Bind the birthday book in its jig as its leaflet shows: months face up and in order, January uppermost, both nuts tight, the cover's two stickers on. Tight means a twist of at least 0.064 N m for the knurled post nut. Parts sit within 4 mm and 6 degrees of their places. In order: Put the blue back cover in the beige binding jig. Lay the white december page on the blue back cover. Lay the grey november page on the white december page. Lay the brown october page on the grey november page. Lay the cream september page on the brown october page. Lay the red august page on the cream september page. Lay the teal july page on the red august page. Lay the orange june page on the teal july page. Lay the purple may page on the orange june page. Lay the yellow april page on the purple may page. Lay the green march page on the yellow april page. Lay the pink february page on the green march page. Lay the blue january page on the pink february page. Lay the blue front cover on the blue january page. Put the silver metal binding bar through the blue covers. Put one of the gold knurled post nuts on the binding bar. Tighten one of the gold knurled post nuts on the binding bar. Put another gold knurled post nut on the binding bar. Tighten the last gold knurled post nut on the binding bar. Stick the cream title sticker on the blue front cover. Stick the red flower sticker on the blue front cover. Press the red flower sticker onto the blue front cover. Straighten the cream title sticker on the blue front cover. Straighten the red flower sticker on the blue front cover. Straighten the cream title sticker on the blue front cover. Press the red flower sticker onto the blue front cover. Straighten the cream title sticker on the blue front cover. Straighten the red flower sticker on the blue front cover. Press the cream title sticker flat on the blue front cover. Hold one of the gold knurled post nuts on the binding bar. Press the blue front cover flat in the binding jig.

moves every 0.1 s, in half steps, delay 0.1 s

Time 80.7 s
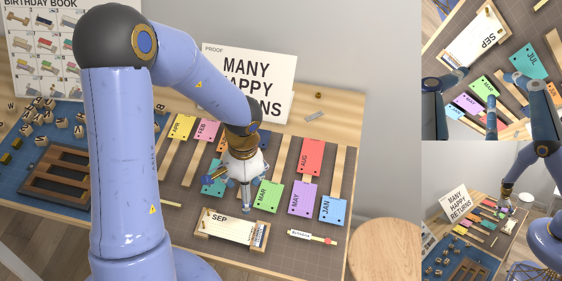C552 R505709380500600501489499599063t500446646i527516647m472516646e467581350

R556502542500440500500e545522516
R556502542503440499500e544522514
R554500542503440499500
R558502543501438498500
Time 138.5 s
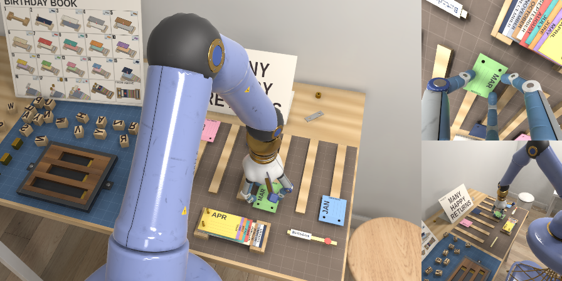C552 R515721384501600500407500536048t500459647i522515649m477515649e486589354

R497452497500534500500t500505500i495490497
R492448493500558500500t500508499
R481458484500570500500t500511498e452474485
R472474478500576500500t500517496m503495498e448480490
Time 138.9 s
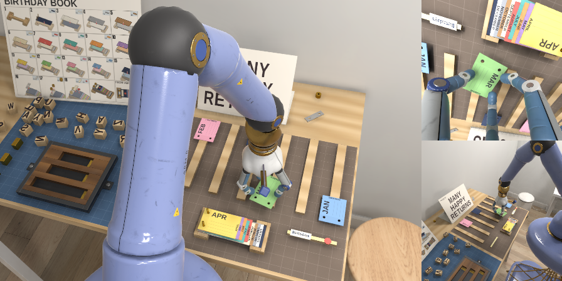C552 R514712383500600500419500558047t500457648i522513648m478514649e480583350

R468486474500578500500t500518496
R466494471498580499500
R465498470498580499500
R463498470500578500500
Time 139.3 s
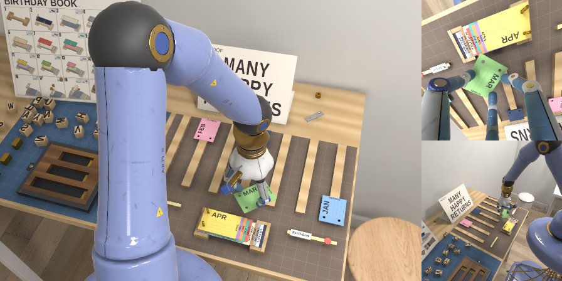C552 R508708378500600501459499591047t500459647i522515649m478515649e470579347

R462498467500574500500
R459500464499566502500
R462506467499542502500e471494490
R471510475500518500500
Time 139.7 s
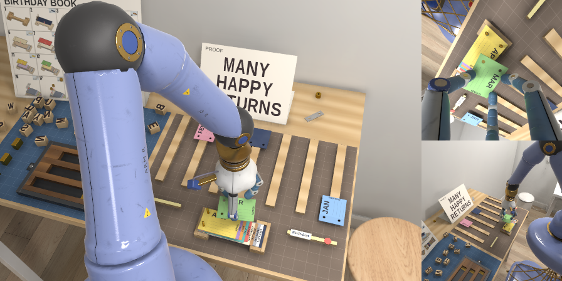C552 R500708371500600501516499599047t500459647i522515649m478516649e462577344

R483508484
R490504492
R495500496
hold
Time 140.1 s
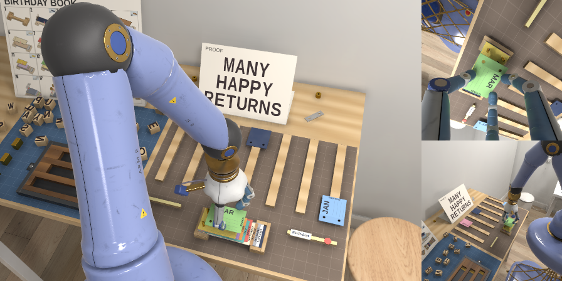C552 R494709366500600501530499595047t500459647i522515649m478516649e460576343

R500500500
hold
hold
hold
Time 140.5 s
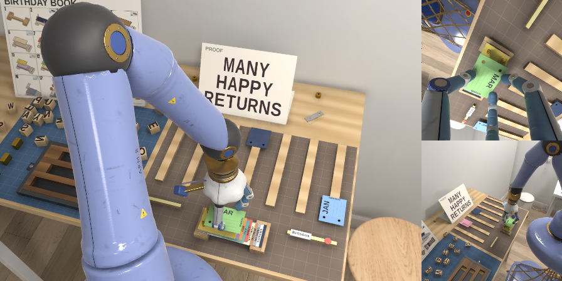C552 R494709366500600501530499595047t500459647i522515649m478516649e460576343

R488500504
R478502506
R481504505
R490506504500502500500
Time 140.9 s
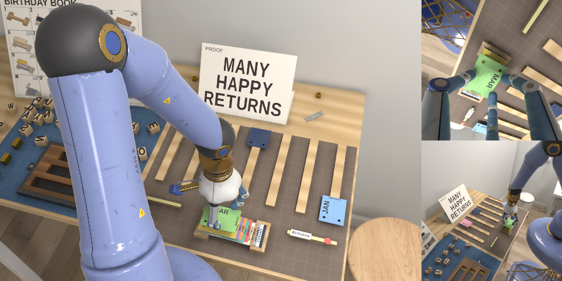C552 R490710367500600501530499595047t500459647i522515649m478516649e459576343

R497506503
R499504502
R499502502
hold
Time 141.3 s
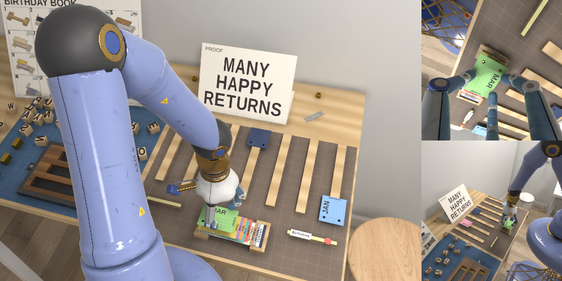C552 R489711367500600500531500595047t500459647i522515649m478516649e458577344

R499500497
hold
R502502496
R503502499
hold
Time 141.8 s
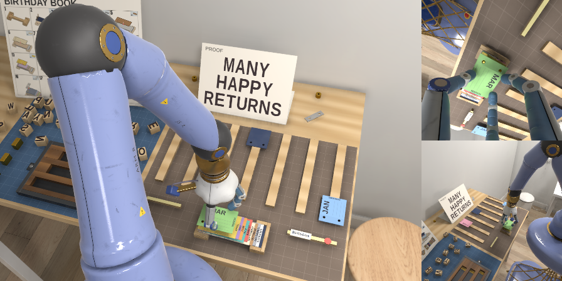C552 R489711367500600501531499595047t500459647i522515649m478516649e458577344

R502500501
R502502501
R499504502
hold
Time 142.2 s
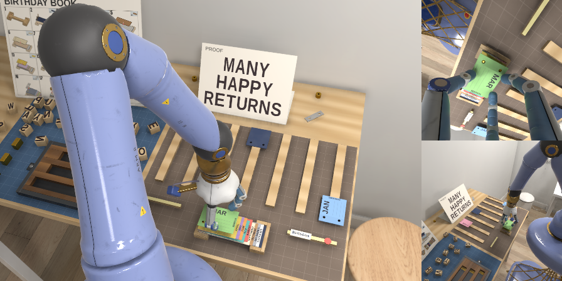C552 R490712367500600501531499595047t500459647i522515649m478516649e459577344

hold
hold
R500506500
R500512500
R500514500
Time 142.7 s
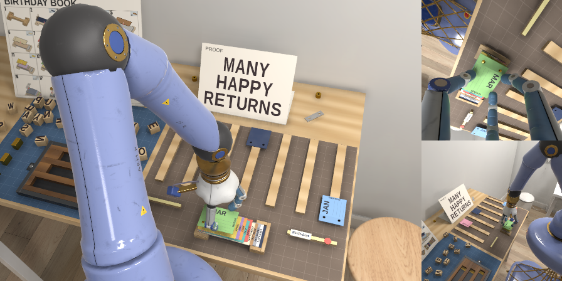C552 R490712367500600501531499595047t500459647i522515649m478516649e459578345

R500514500
R501510498
hold
R500500500
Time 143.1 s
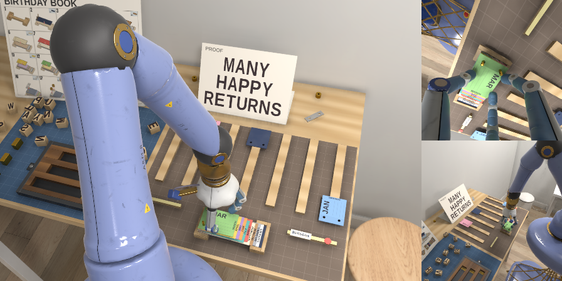C552 R490715367500600500531500595047t500459647i522515649m478516649e461579347

Rt500506498i497493498
Rt500508498
Rt500512497
Rt500501499i504502500m496502500
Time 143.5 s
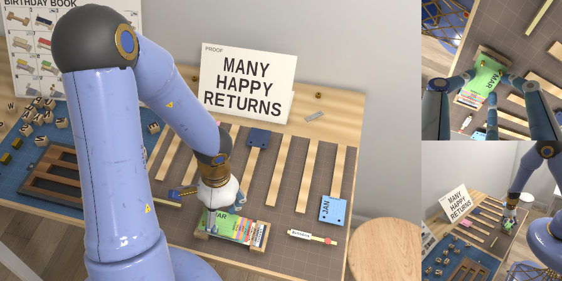C552 R490715367500600501531499595047t500458647i522515648m478515648e461579347

Rt500487499i506504500m494504500
Rt500484500i507503500
Rt500483500m496502500
Rt500495500i501499499m499499499
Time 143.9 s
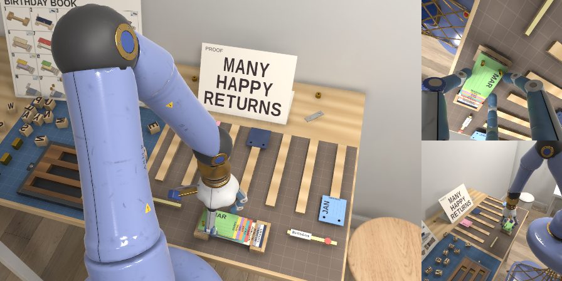C552 R490715367500600501531499595061t500448647i527517648m473518648e461579347

Rt500501500
Rt500504500
Ri500499499m500499499
hold
